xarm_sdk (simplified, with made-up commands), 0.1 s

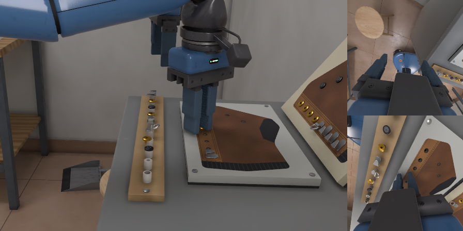R 544 -151 14, 2 1 -100, 91 42 2, 17. L 549 144 50, 0 0 -100, 0 -100 0, 94. Base. Camera 350 -703 266, 25 89 -38, 97 -24 5
right.set_servo_cartesian([543.6, -150.6, 13.8, 178.9, 0.2, 114.8])
right.set_gripper_position(153)
left.set_servo_cartesian([549.4, 144.5, 50.1, 180.0, -0.2, 0.0])
left.set_gripper_position(850)
base.move(0.0, 0.0, 0.0)

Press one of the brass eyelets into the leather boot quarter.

right.set_servo_cartesian([544.0, -151.0, 15.0, 180.1, -0.1, 114.8])
right.set_gripper_position(173)
left.set_servo_cartesian([552.9, 144.2, 48.9, 180.0, 0.0, 0.0])
base.move(0.2, 0.0, 0.0)
